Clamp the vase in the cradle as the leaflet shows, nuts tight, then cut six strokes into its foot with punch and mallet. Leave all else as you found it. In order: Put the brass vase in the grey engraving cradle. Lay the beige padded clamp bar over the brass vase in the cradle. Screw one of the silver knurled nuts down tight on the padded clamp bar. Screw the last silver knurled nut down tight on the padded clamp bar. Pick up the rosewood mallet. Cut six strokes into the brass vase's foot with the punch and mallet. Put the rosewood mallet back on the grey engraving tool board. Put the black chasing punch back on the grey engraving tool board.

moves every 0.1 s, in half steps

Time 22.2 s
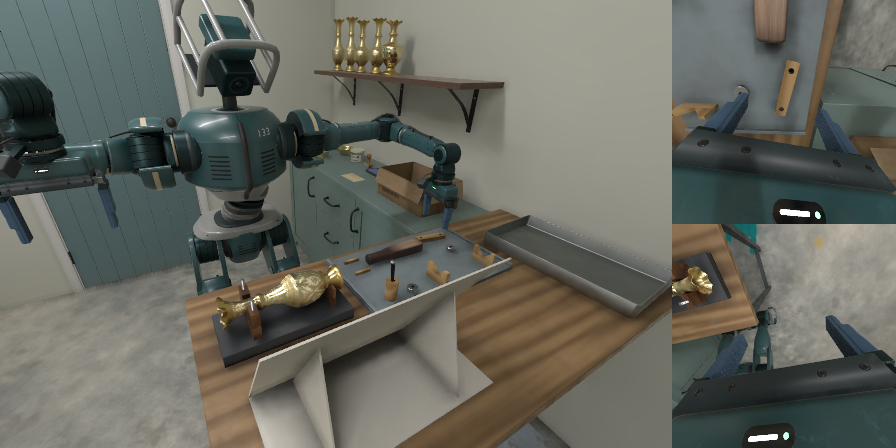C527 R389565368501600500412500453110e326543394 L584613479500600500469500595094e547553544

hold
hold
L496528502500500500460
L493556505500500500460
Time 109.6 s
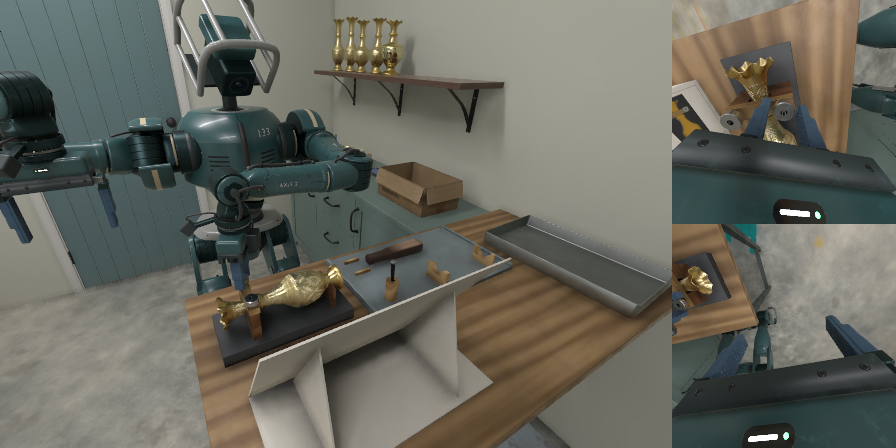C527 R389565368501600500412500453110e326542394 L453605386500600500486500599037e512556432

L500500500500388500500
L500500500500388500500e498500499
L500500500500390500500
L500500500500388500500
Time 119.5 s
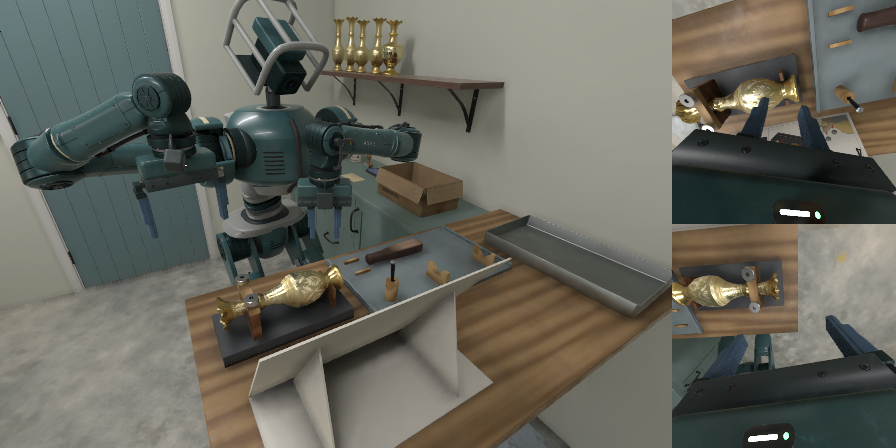C527 R439565377500600500421500438110e370542391 L499586406500600500600500506042e546546459

B503528525
B503524521
B503518516
B502512510
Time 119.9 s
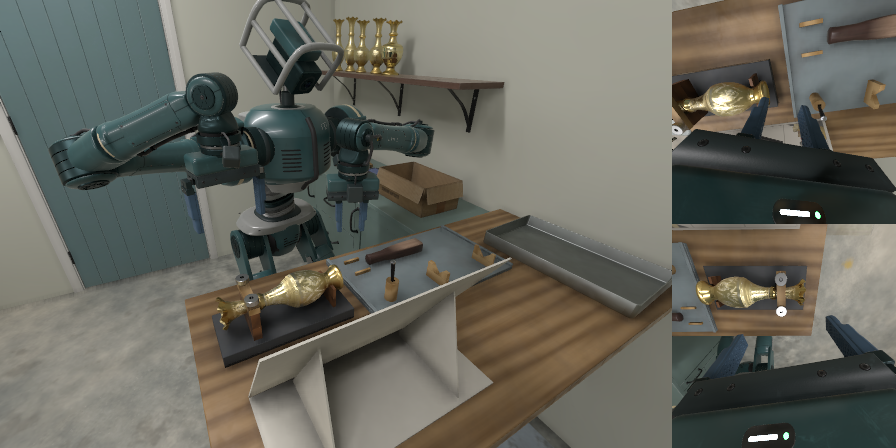C527 R454565381500600500425500434110e386542392 L512586414500600500599500512042e557546470

B501506505
hold
hold
R500500500500500500460 L500466500500488500500e494472499
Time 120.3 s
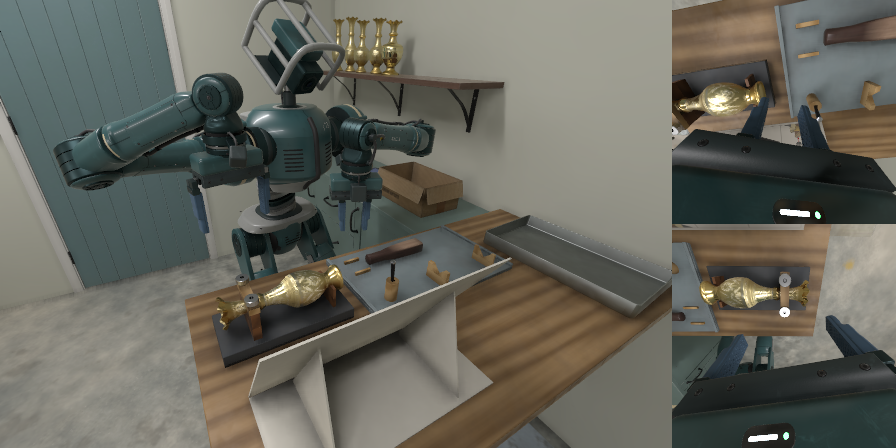C527 R455565382501600500425500433110e388542392 L513586414500600500599500512042e559546472

R500500500 L504430502500476500500e494442505
L509412508500466500500e496422515
R502502503500502500500 L518418517500462500500e502422526
R522506519504512499500 L532432529500460500500e516436538
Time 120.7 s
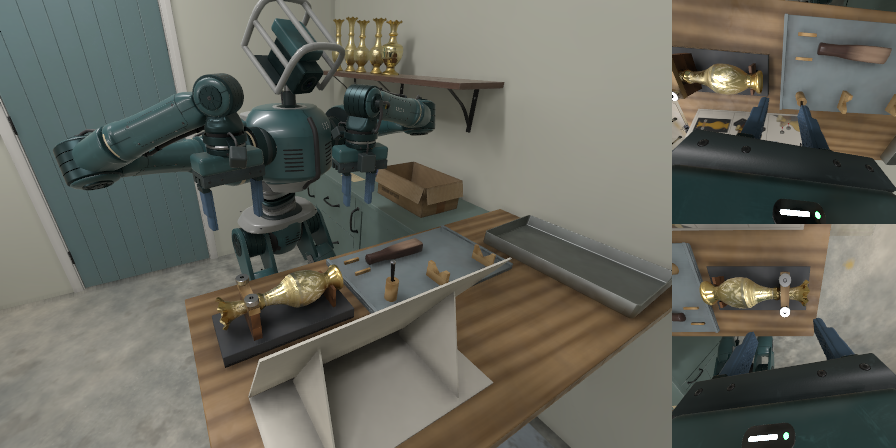C527 R456566382501600500424501435074e388542392 L515569417500600500593500537042e558532475

R544508535507522500500 L547446542500460500500e530442553
R560510550509530498500 L560464557500462500500e545462564
R568512557510534497500 L570478567500462500500e557482572
R569514558510536497500 L577490572503462500500e562498579
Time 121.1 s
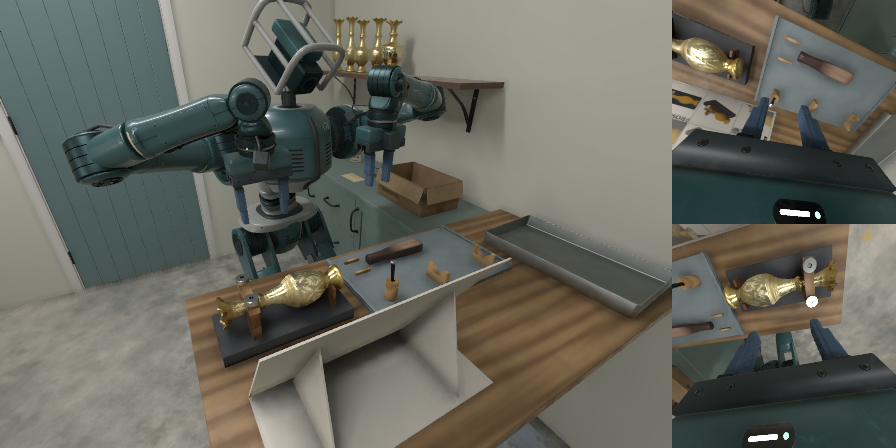C527 R469568392503600507412505453070e396539388 L529562429500600499579500562042e567524488

R570514557512536499500 L580496577503460500500e559502586
R570514557512538499500 L582498579502460499500e554504592
R570512557510538497500 L582496579500462500500e547508592
R569514558510536497500 L580498577500462500500e541512594
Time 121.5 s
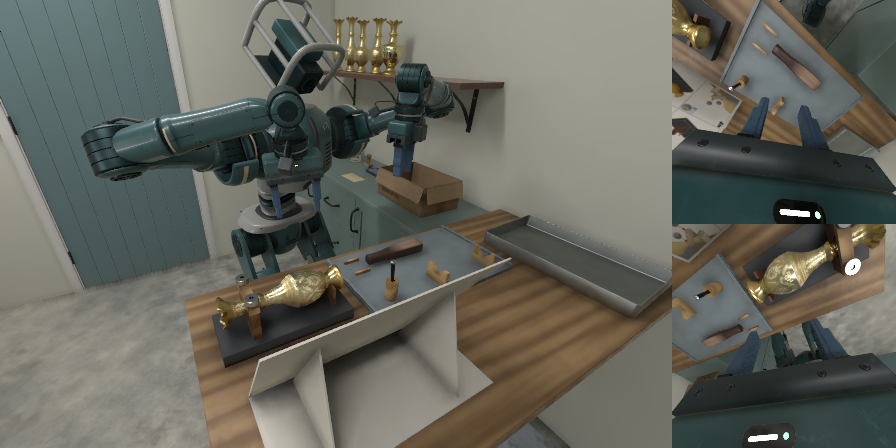C527 R484571404506599513403509479070e407535385 L546561445500600499558500582042e579525507

R570516557512536496500 L580504577503462500500e534514592
R569520556512536496500 L582510576503460500500e527518592
R568524554510536497500 L581514574502460499500e521522592
R568528554512538499500 L578520574500460500500e517528592
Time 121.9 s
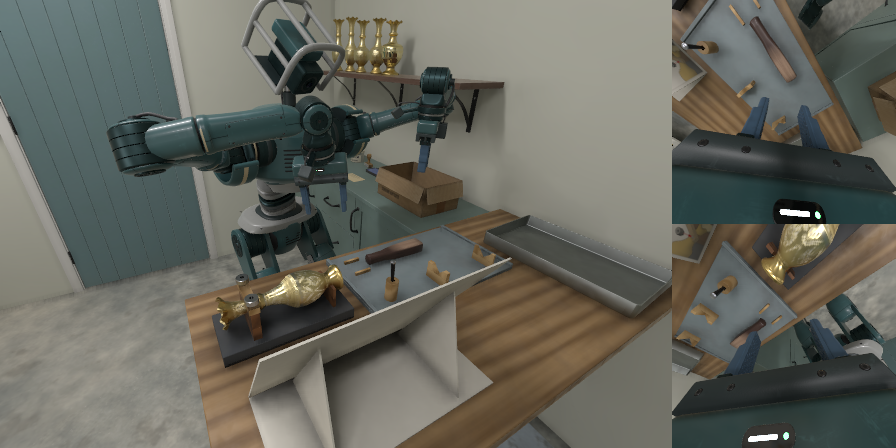C527 R499575416512598518401511506070e419532383 L563563461500600500532500595042e586529527

R567528552513538498500 L576524575500462500500e510530590
R564534552512536496500 L578532574502462499500e504532589
R563538550510536497500 L577536572502462499500
R563540550510538497500 L577540572502460499500
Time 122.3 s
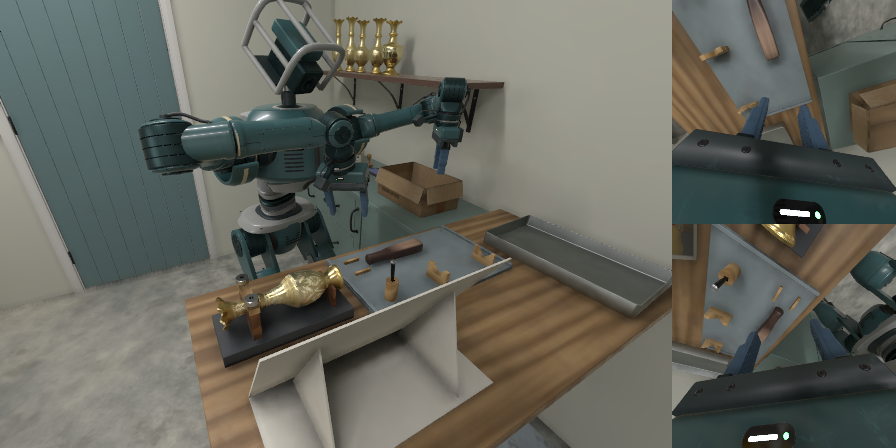C527 R512582426519596522406511533070e432532383 L580570476500600500504500600042e587536545

R563542548510538497500 L575542574500460500500
R562544546510536497500 L577540572500462500500
R562546546512536496500e558504511 L577540572502462499500
R562548546512536496500 L576540571502462499500
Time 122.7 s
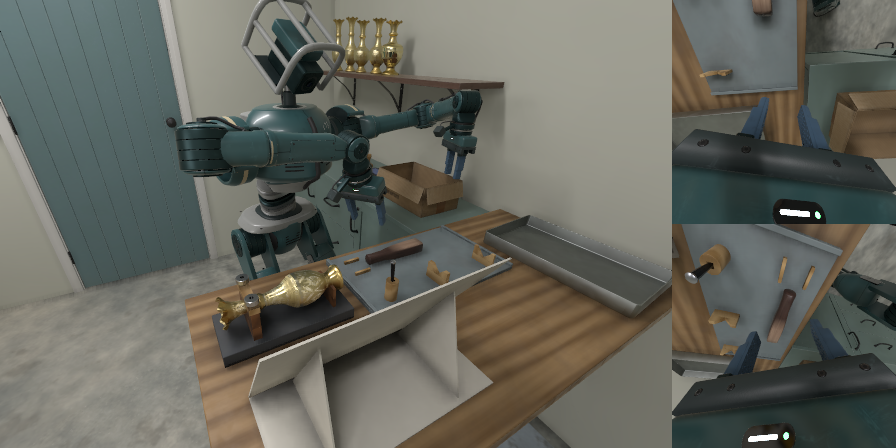C527 R526592436527593524418508557070e445533385 L596579491500600500476500597042e585544561

R562548546510536497500 L573538570500462500500
R560546547510538497500 L563532560500466500500
R560546547510538497500 L550528547502474499500
R561546544510536497500 L528516527502486499500
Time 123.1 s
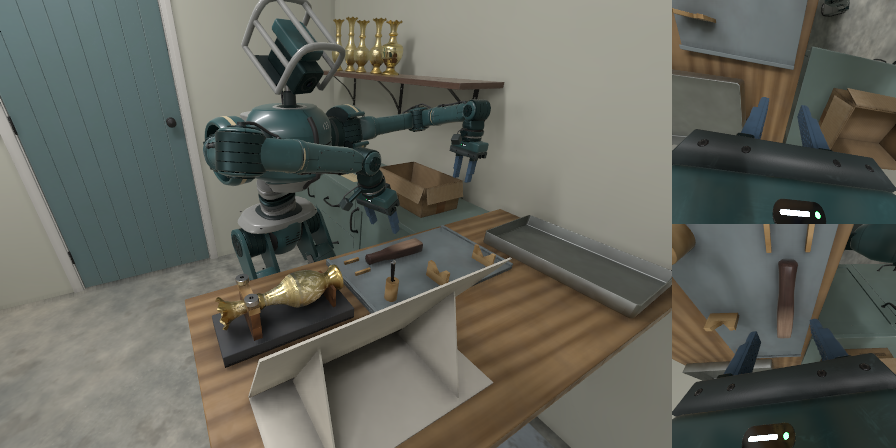C527 R539602446534591523437504577070e459535389 L608586503500600500455499589042e581548570

R560546543510536497500
R550540537508532497500
R539530528506524498500
R524516515503514498500e526504518
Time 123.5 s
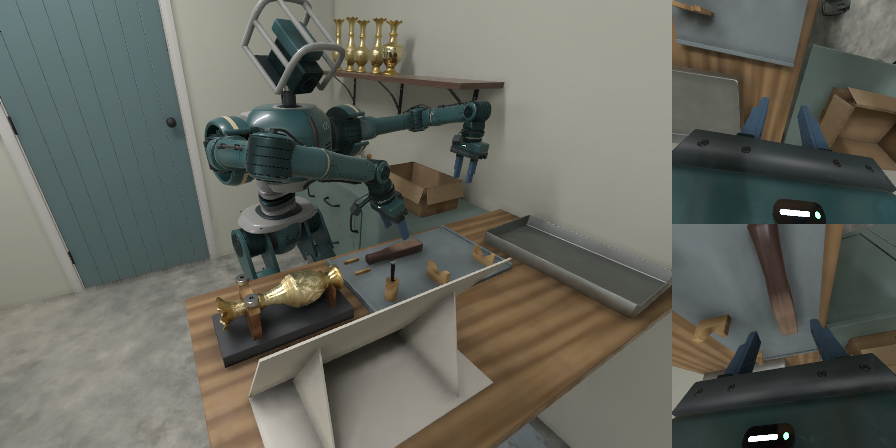C527 R549610453540589521454500589070e471539395 L609586503500600501454499589042e581549570

Re508496507
hold
R499500498
R500506500500500500490 L502500499500494500500
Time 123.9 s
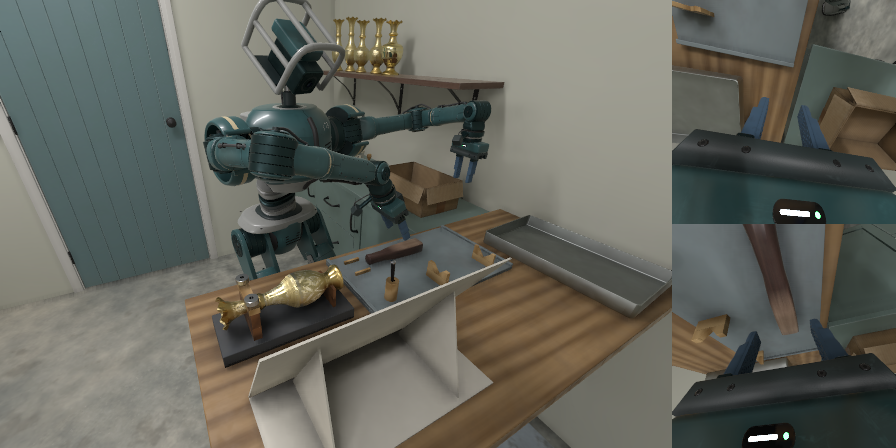C527 R549610454541589521455500589070e472538396 L609586503500600501454499589042e581549570

R496530498 L502500499500462500500
R493558498500498500500 L500500500500434500500
R494570499 L500500500500448500500e496494505
R497568500
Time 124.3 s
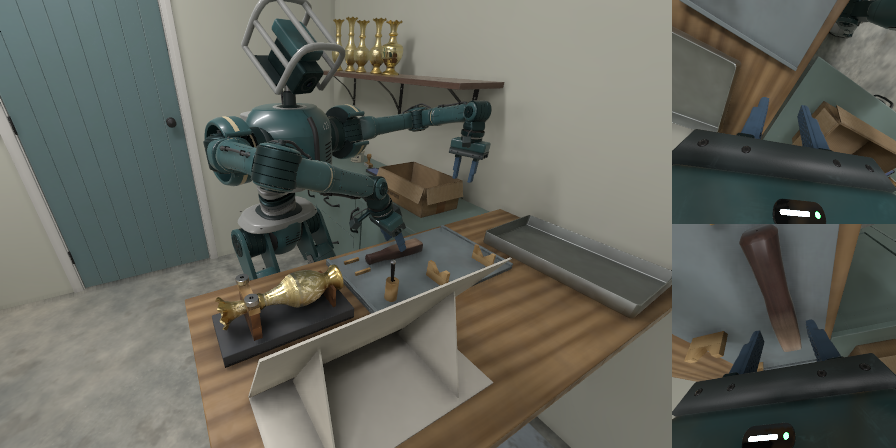C527 R548621453540589521454500589060e473544395 L609586503500600500428500569042e581548570

R498556501
R500542500 L500500500500500500500
R500522500
R500508500
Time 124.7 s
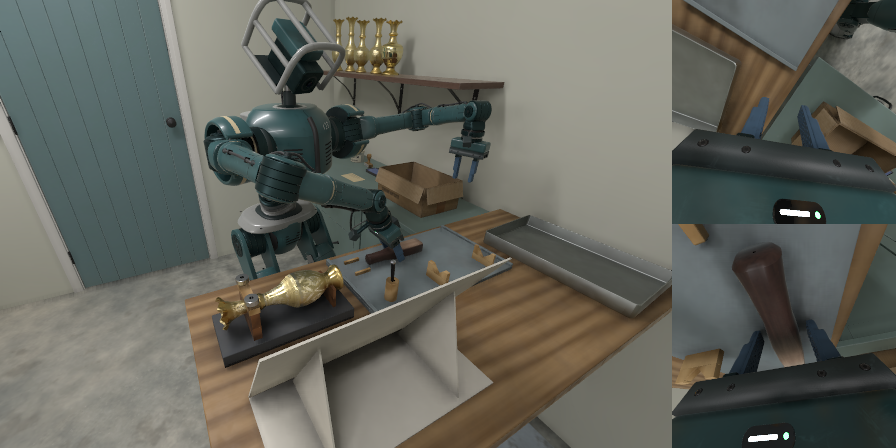C527 R548629453540589521454500589060e475549396 L609586503500600500428500569042e581548570

hold
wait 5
R500500500500500500460
R500500500500500500460
R500500500500500500460
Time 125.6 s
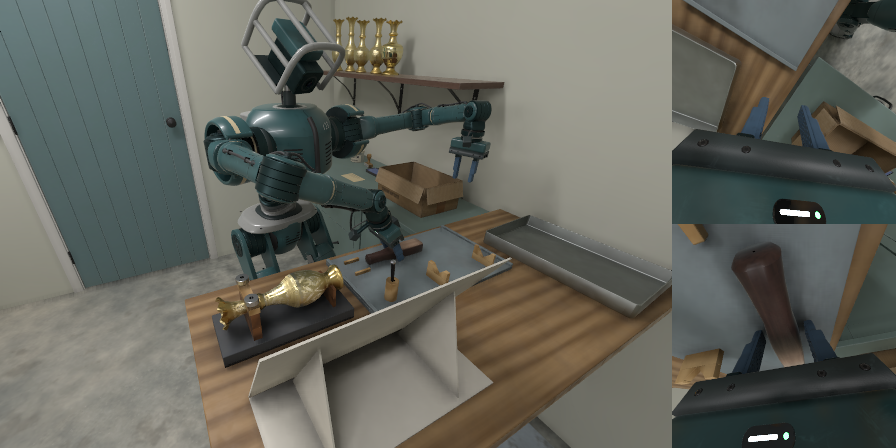C527 R548629453540589521454500589050e475549396 L609586503500600500428500569042e581548570

R500500500500500500460
R500500500500500500460
hold
R502482499
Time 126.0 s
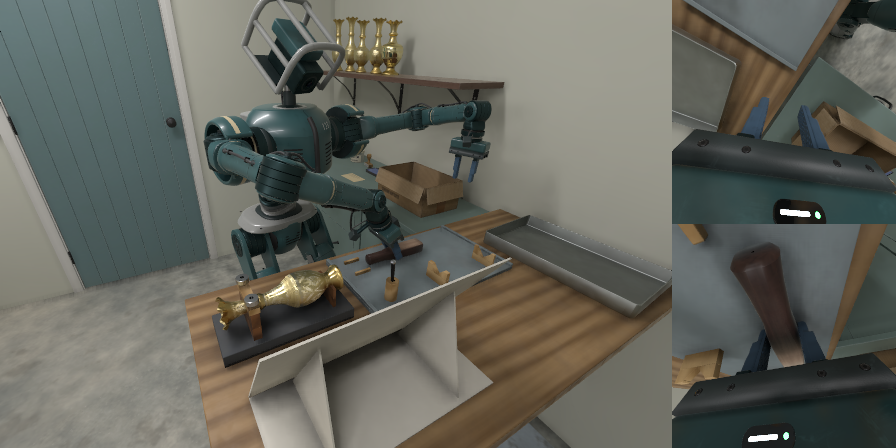C527 R548629453540589521454500589038e475549396 L609586503500600500428500569042e581548570

R502452499
R490426490499500498500e477448490
R465418474496500498500
R446422458496500498500
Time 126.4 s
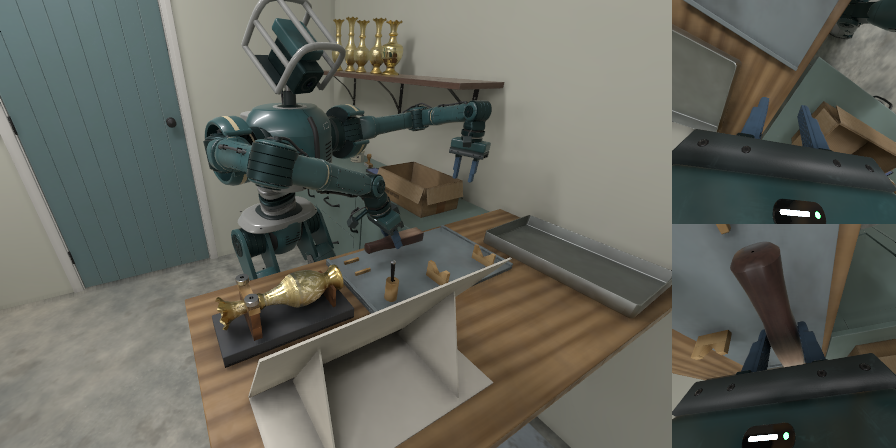C527 R545616451541589519454502589038e470540394 L609586503500600500428500569042e581548570

R437430450496500498500
R435436446496500498500 L488504484497500502500
R432438446496498498500 L470510457489500508500
R431438444496498498500e399466478 L451518432482500516500
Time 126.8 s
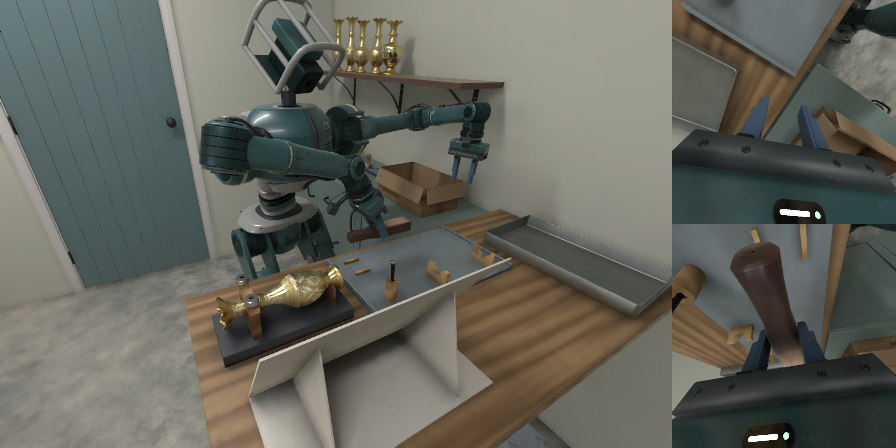C527 R531602440543589517454505588038e451532387 L606587499497600497428500569042e582548569

R431436444496500498500 L441520414477500520500
R431438444494500499500 L436522408474498522500
R432438446494500499500 L434522405472498523500
R432436446495500496500 L432522406472498523500
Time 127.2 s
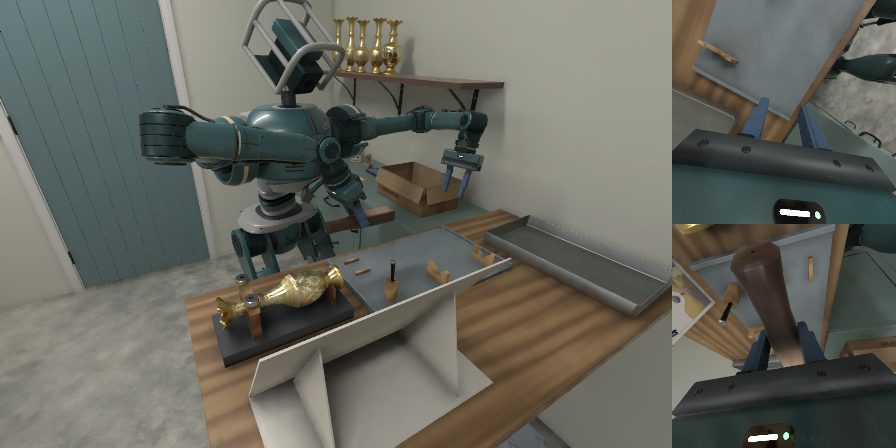C527 R517589429544589514454509588038e429528384 L593591481482596480427501568042e584549564

R431436444495500496500 L432520406474500522500e514502465
R431438444496500498500 L434520405474500522500e514504465
R432438443494500499500 L435518404472498523500e514512459
R432436443494498499500 L435520406472498523500e513518460
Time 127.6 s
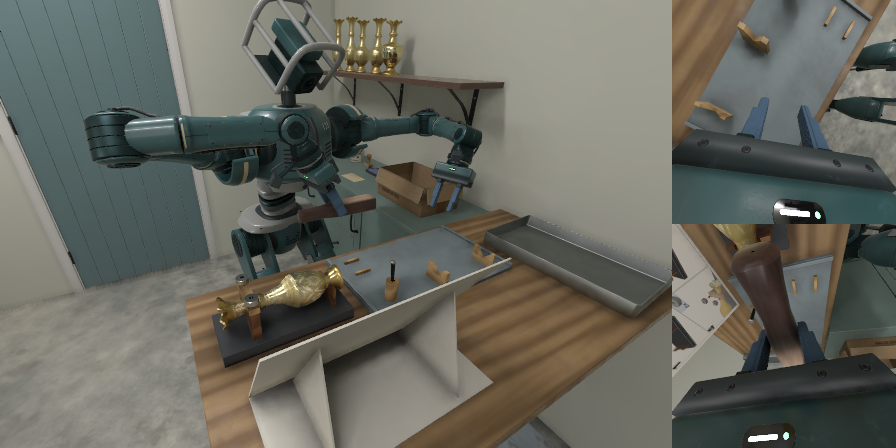C527 R502575418546588510454514588038e406530387 L579595461467587463427501568042e587550556

R434436445496498498500 L435518406473498520500e511516454
R431436444496500498500 L435518406473500520500
R432438443496500498500 L437518405472500523500
R440442450496500498500 L438516407472498523500
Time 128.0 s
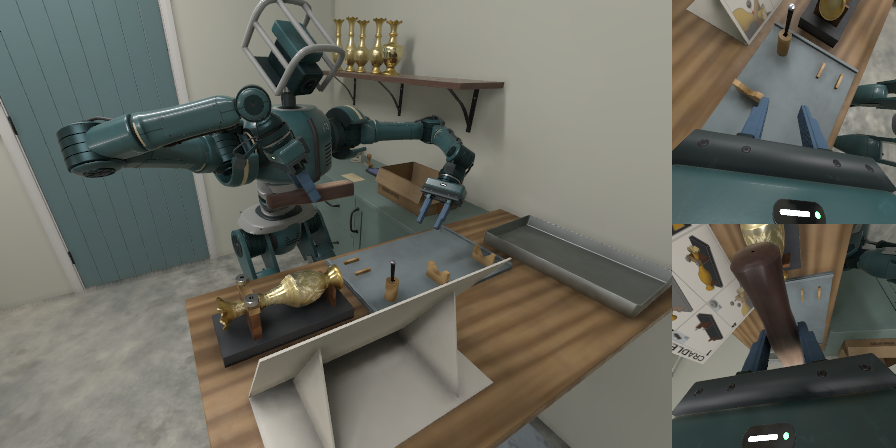C527 R489564408547588508453517587038e390536392 L566599444456574450426502567042e590555545

R452452459496500498500e462510519 L438518407474498522500
R466468471 L438516407473498520500
R484484485 L439516408471498522500
L443516418476498521500e492552439
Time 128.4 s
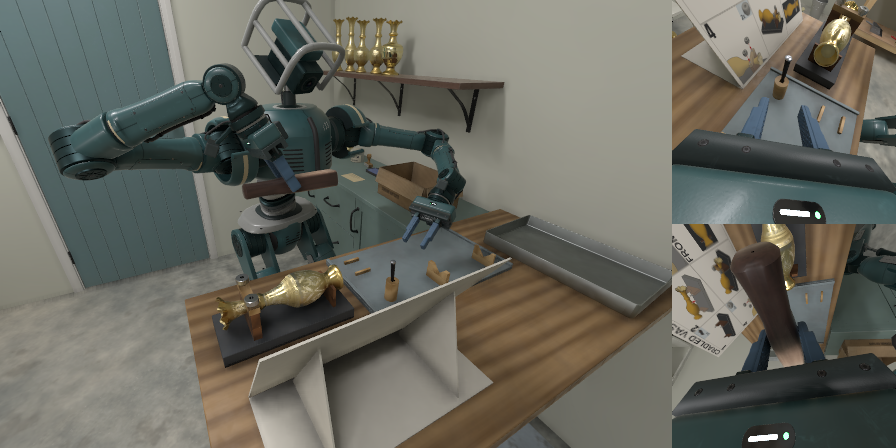C527 R480555401548587506454519586038e385538395 L551603423445553436425502566042e589565532

L454512432480498517500
L470508453486500511500
L486504478
hold
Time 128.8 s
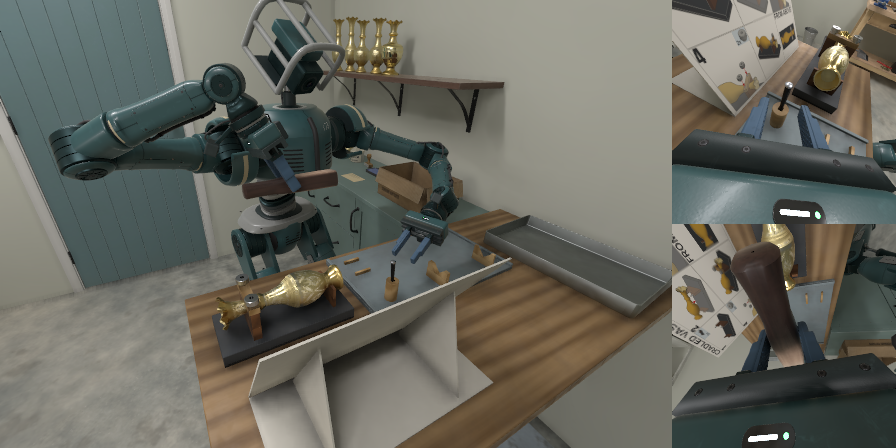C527 R480555401548587506454519586038e385538395 L544605412440541431425502566042e587572524

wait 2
R500500500
L501500502
R500502500
hold
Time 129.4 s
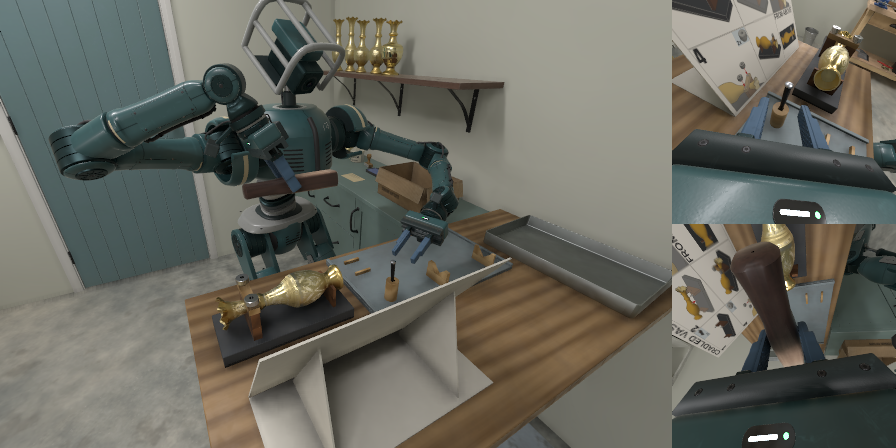C527 R480556401548587506454519586038e385538395 L544605413440541431425502566042e587572524

R500500500
hold
hold
L489518488496498501500
L476532475493498500500
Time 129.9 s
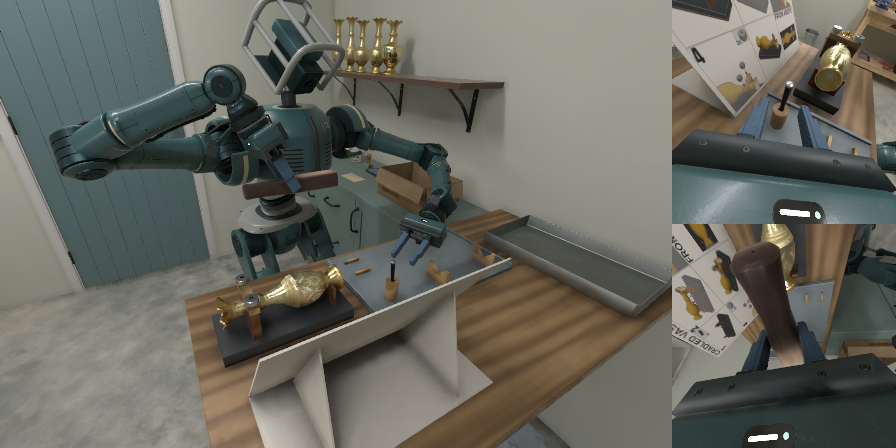C527 R480556401548587506454519586038e385538395 L543607411441540430425503566042e587574524

L470536467494500502500
L473526468496500501500
L474522472
L476516475
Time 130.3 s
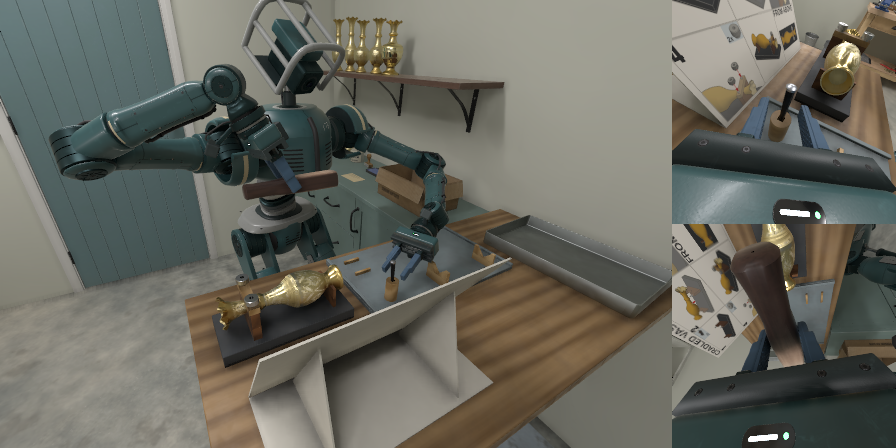C527 R480556401548587506454519586038e385538395 L538612405440538429425504566042e584580517

L485510484
hold
hold
hold
L500498500500500500460
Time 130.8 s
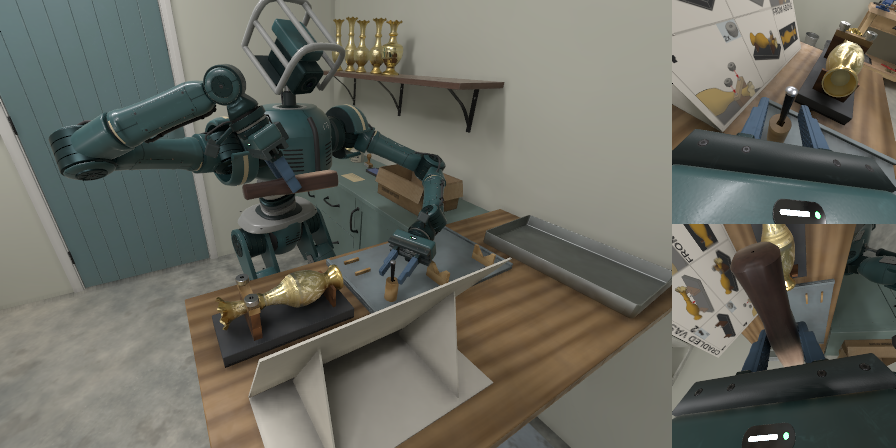C527 R480556401548587506454519586038e385538395 L536613403441538429425504565042e583580515

L500500500500500500460
L500500500500500500464
hold
hold
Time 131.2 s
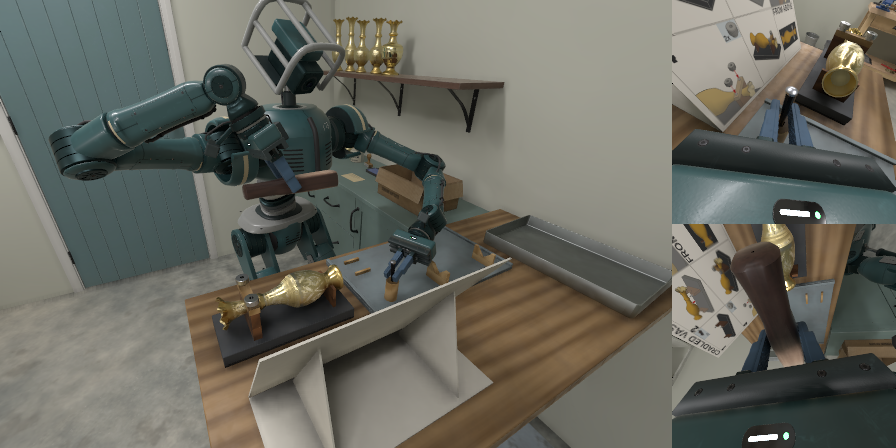C527 R480556401548587506454519586038e385538395 L536613403441538429425504565009e583580515

hold
hold
hold
L500484500e506484501
L497456500e512464499
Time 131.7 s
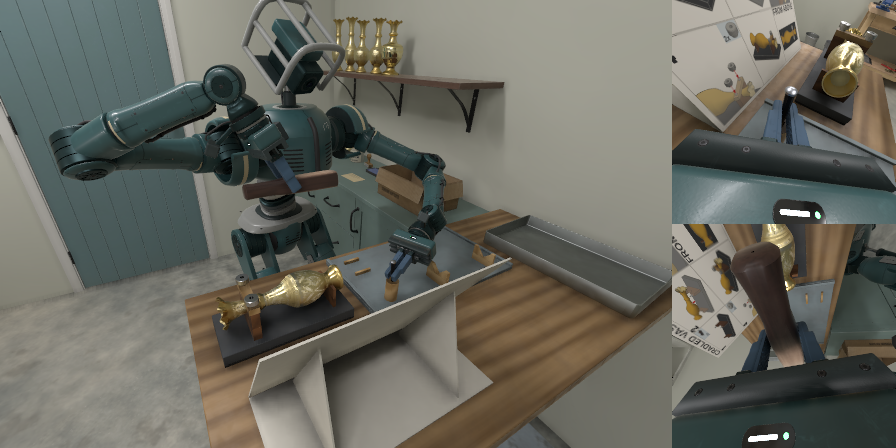C527 R480556401548587506454519586038e385538395 L536612403441538429425504565008e583579515

L494428499498502501500e514452499
L488410501497506500500
L471416504495512496500
L439436506492516496500
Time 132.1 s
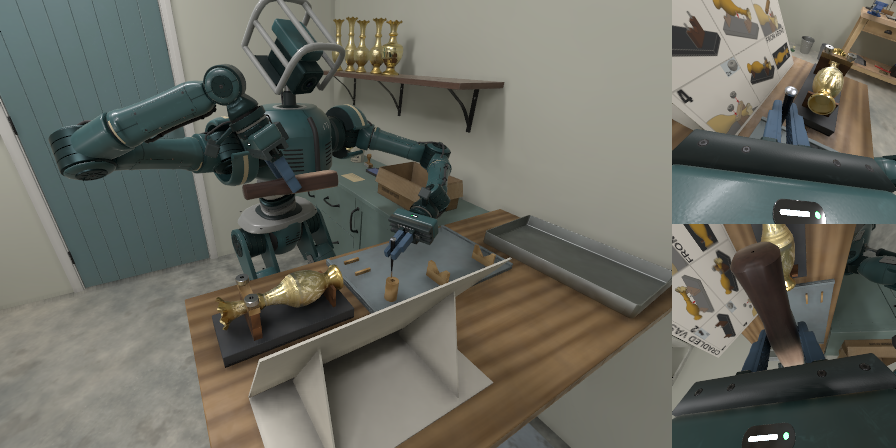C527 R480556401548587506454519586038e385538395 L533596404438537431427506568008e586569514

L412458509490520497500
L400466510488522497500e492488466
L400472510489522496500
L402474509489520496500
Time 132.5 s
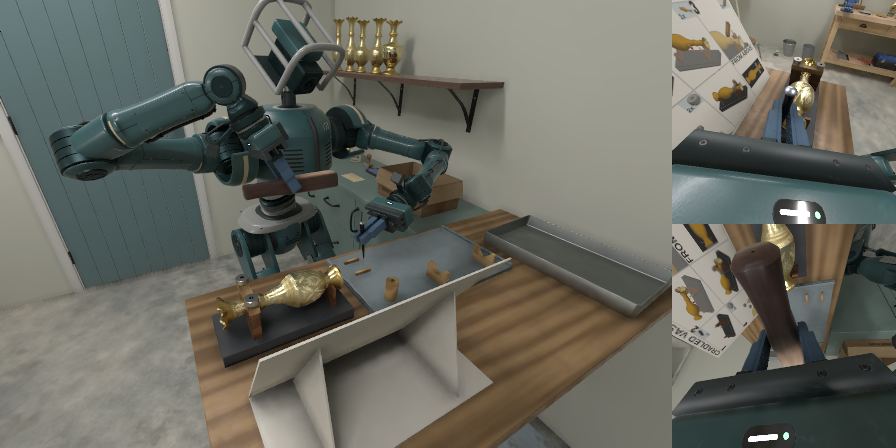C527 R480556401548588506454519586038e385538395 L513588406429534438439514578008e584566507

L412478509490518497500
L429482508493514498500
L455488506496510498500
L480494503
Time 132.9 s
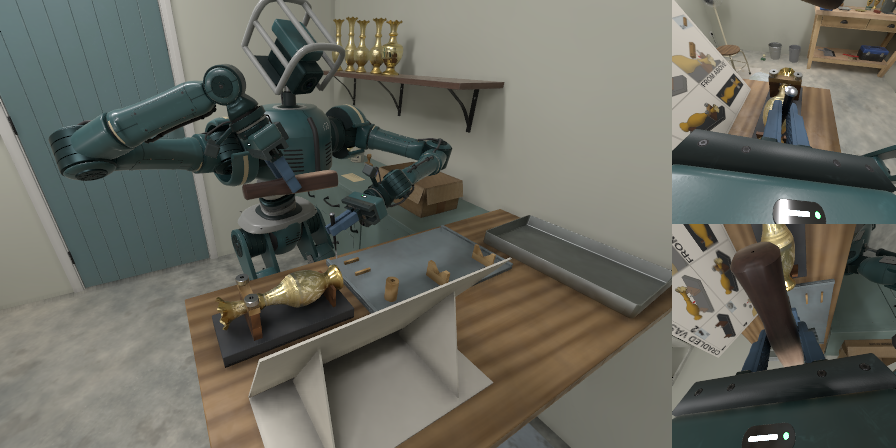C527 R480556401548587506454519586038e385538395 L498585407424533444447519583008e582565501

L496498501
hold
hold
R502496513 L497514500496500501500
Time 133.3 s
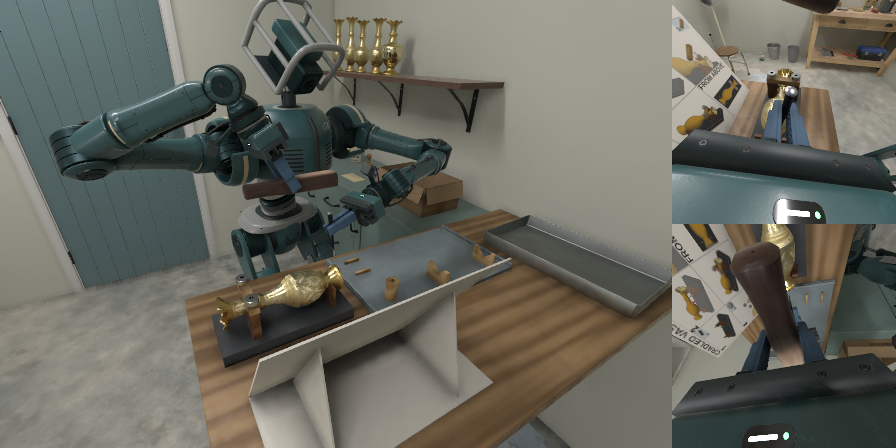C527 R480556401548587506454519586038e385538395 L497584407423532444448519583008e582565500

R505494526 L496526498494500502500
R507492532498500501500 L497528500
R506494525 L500520497498500501500
R504496515 L502512499
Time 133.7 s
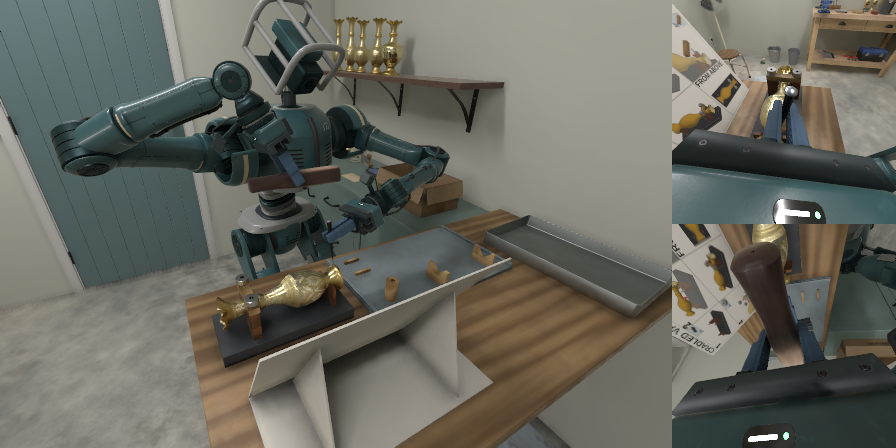C527 R481555407547588506453520586038e387536394 L497589407423529444448521583008e581571501

hold
hold
hold
R513618478
R519698466
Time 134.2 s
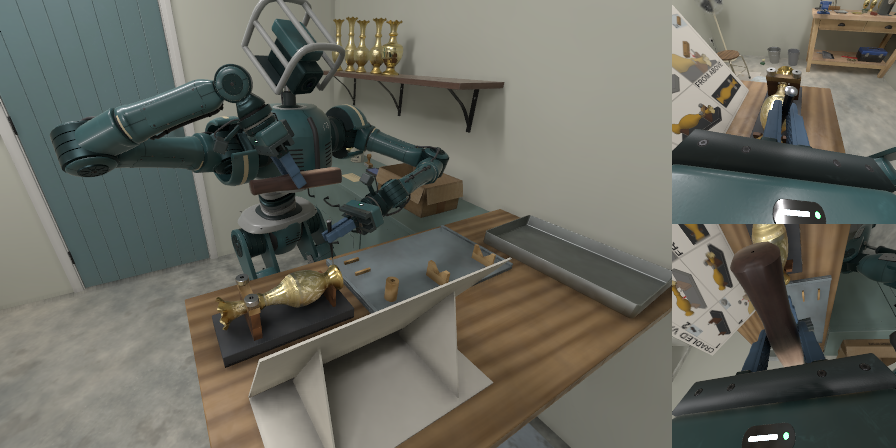C527 R483562405548588505454520586038e386539394 L497589408423529444448521583008e581571501

R501560492e490520503
R485356524e512446503
R486338531
R493432518
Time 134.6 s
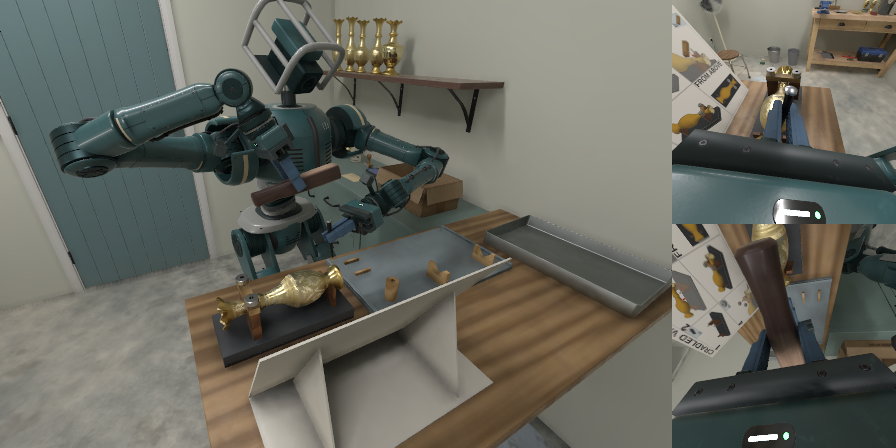C527 R481555407548588505454520586038e387536394 L497589408423529444448521583008e581571501

hold
hold
R502496493499502506500 L502492499500500500500e501486494
R506494485498504514500 L502482496502500503500
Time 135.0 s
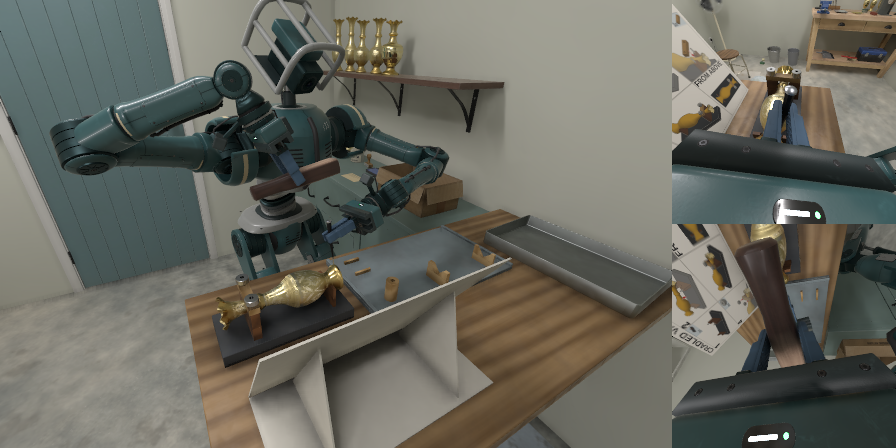C527 R481554407546588505454519587038e388535394 L497589407423530444448520583008e581570501

R508492481497504520500 L504484489508500507500
R510492483497502522500 L508498487510500510500
R508492484497502520500 L507510490
R506494488498502514500 L504514495
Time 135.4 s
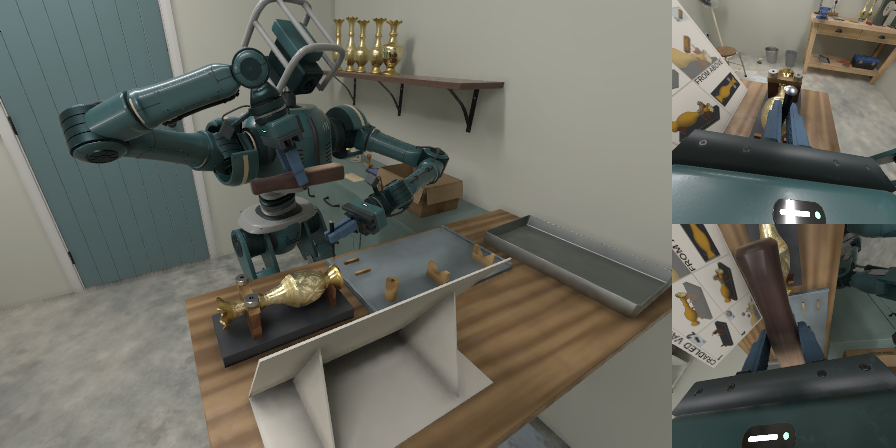C527 R483553403533594503453513587038e396528392 L498588405421529445447514584008e580572500

R502496493499502508500 L499510498
L500508500500500500500
hold
hold
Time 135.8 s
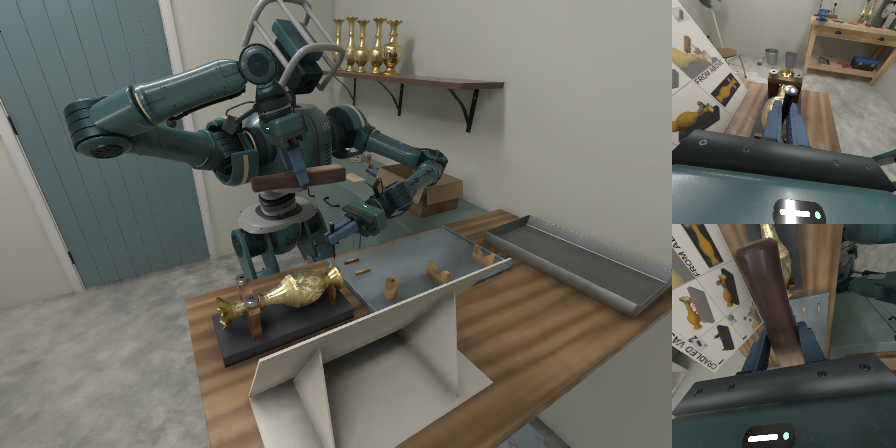C527 R484552402529596503453512588038e398527391 L498589405421528445447514584008e580573500

R506620485e483546490
R512702479e476572485
R501562494e488522497
R491356514e510448513
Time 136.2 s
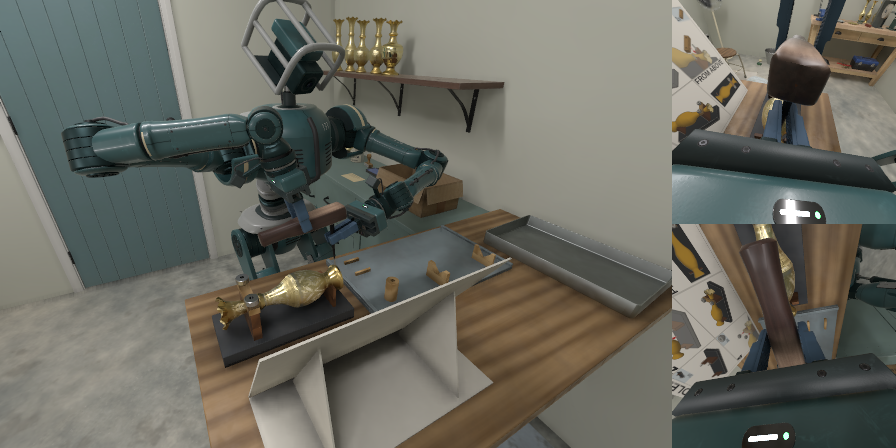C527 R485574399529596503454511588038e396534390 L498589404421528445447513584008e580573500

R493336520
R496430511
hold
hold
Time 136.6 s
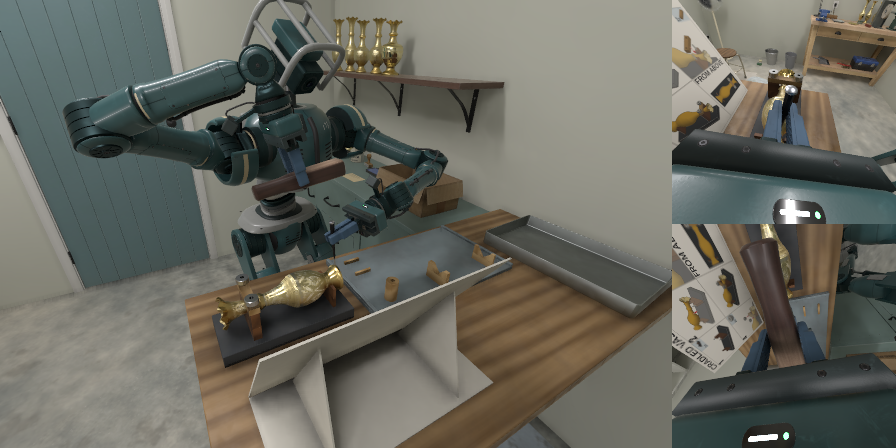C527 R483553402529596503453512588038e398526391 L498589405421528445447513584008e580573500

R506496491500500510500 L502496499503500500500
R512494479498502521500 L504486495505500504500
R512494473499502526500 L506486488508500507500
R509494478498502521500 L508498487509502508500
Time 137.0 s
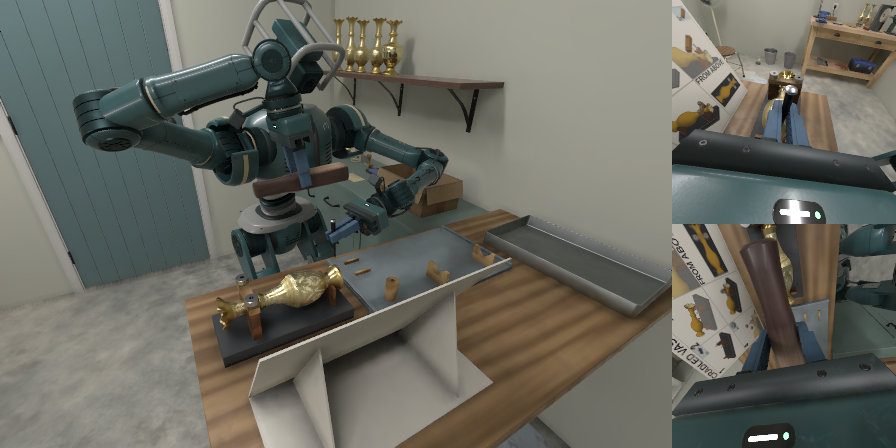C527 R485552398517598502453506588038e405522390 L499587404420528446446509584008e579572499

R503496488498500511500 L504510492506502508500
L502516496502500503500
R500498500500500500500
hold
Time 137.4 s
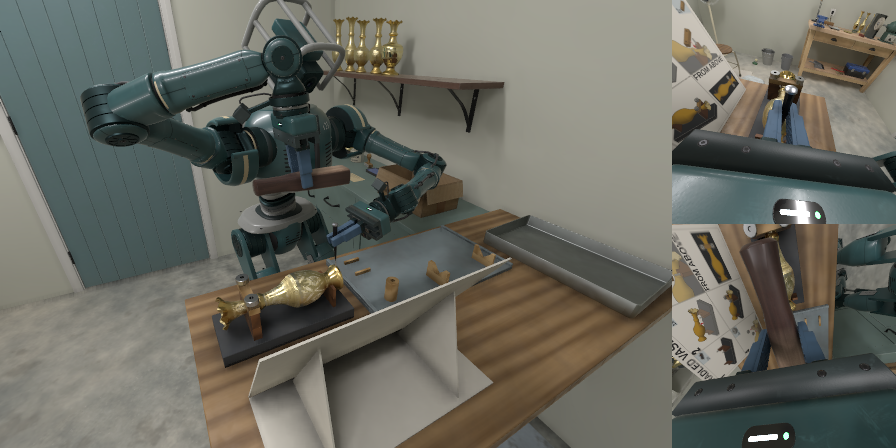C527 R485552397512599502453504588038e408521390 L499588402419526447447505585008e578575498

L500508500
hold
R502520499
R502620493
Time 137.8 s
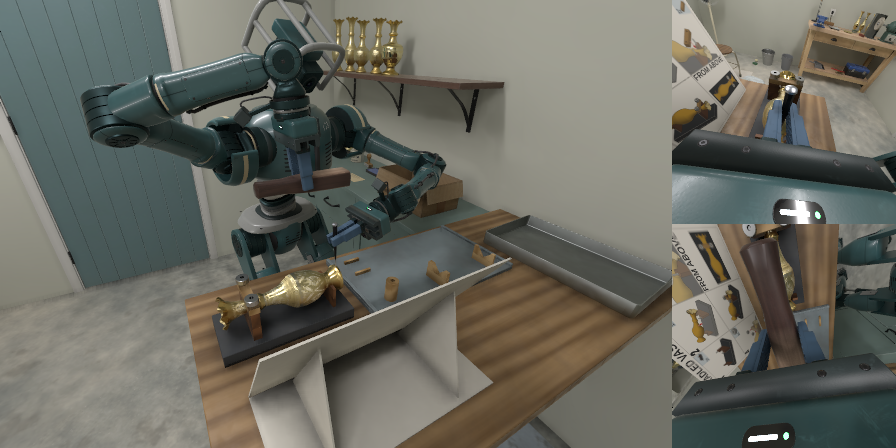C527 R486553397512599502453504588038e408521390 L499588402419526447447506584008e578575498

R502692493e480570477
R499550498e492516496
R498356504e513444520
R499332508
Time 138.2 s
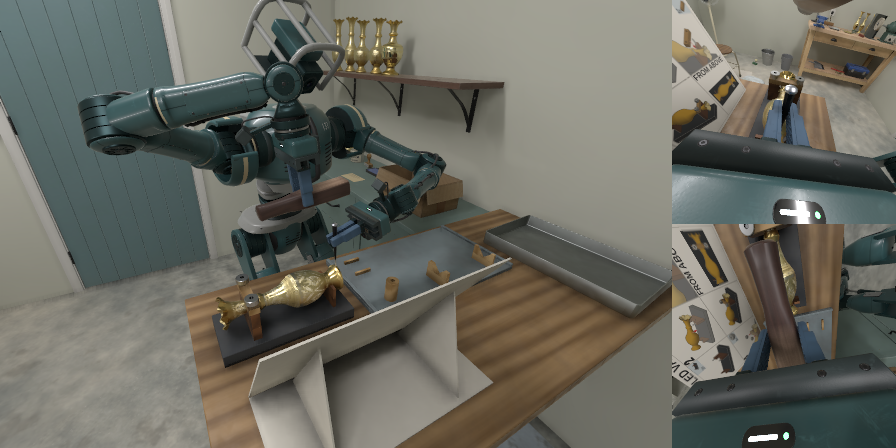C527 R486555396513599502453505588038e407524389 L499588402419526447447506584008e578576498

R498428507
hold
R500498497
R502498499501500502500 L500506500
